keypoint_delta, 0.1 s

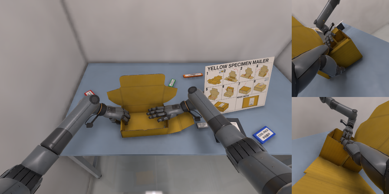R 104 704 406, -37 91 -17, -93 -37 5, 28, tips 58 103 74, 33 143 96, 6 153 102, -22 145 96. L -130 689 391, 22 97 3, -97 22 -10, 12, tips 17 -36 123, 25 -64 124, 6 -65 123, -14 -66 120. Base. Head 0 50. Camera 1493, 0 76 64, 100 0 0

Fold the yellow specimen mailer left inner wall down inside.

R502510501503499492495496495t500500500i500500500m500500500r501499501 L479495499541492504546477505t500500499i500498500m500497500r500497500 B500500500
